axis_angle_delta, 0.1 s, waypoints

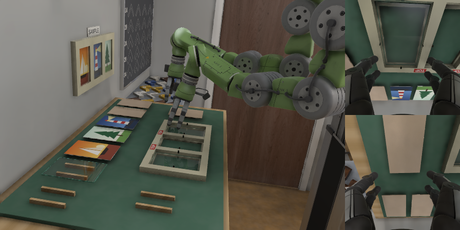R 522 -370 96, 7 0 -100, 0 100 0, 106, tips 18 -61 147, 18 61 147, -18 61 147, -18 -61 147. L 473 -157 71, 23 1 -97, 0 100 1, 107, tips 18 62 147, 18 -61 147, -18 -61 146, -18 61 146. Base. Camera 352 924 489, 12 -93 -35, -99 -15 7

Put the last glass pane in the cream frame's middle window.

right position: 0.0 0.0 0.0; gripper: 10.6; thumb: 0.0 0.0 0.0; index: 0.0 0.0 0.0; middle: 0.0 0.0 0.0; ring: 0.0 0.0 0.0
left position: 1.1 2.1 0.1; gripper: 10.6; thumb: 0.0 -0.1 0.0; index: 0.0 0.0 0.0; middle: 0.0 0.0 0.0; ring: 0.0 0.0 0.0
base: 0.1 0.0 0.0
